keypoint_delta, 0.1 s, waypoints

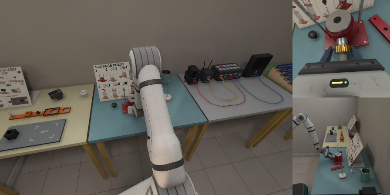R -90 728 669, -25 70 67, 97 18 18, 58. Base. Camera 775, 0 67 74, 100 0 0

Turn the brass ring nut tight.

R498518500497500498506501500 B500500500
